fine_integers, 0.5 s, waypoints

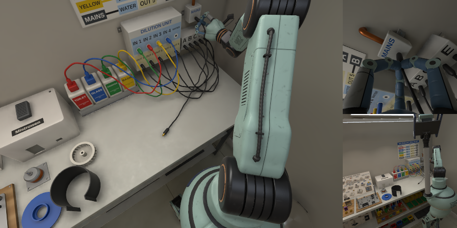R 648 -379 247, 100 -1 -7, -7 0 -100, 1, tips 0 -4 132, 9 6 133, -9 5 133. Base. Head -32 58. Camera 28 174 695, 45 -28 -85, -53 -85 0
64760,-37915,24707,-12550,12694,-11810,68,0,-444,13239,863,556,13348,-897,511,13297,0,0,0,-5568,10113

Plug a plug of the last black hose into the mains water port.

66548,-37873,24676,-12556,12696,-11806,0,0,432,12571,-479,-282,12291,325,-206,12352,-1,1,0,-5564,10108
